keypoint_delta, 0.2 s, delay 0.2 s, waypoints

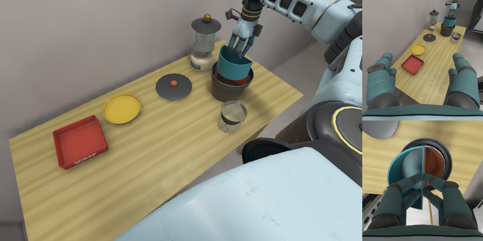R 222 415 571, 0 100 -1, 74 0 67, 0, tips 19 -6 130, 19 7 130, -19 6 131, -19 -7 130. L -399 183 15, 36 47 81, 90 5 -43, 112, tips 19 66 131, 19 -66 131, -19 -66 131, -19 66 131. Base. Head -35 58. Camera 633, 0 85 53, 100 0 0

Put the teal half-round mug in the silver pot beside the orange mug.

R505507504497501499505500504t500517490i500472482m500472481r500528481 L500500499
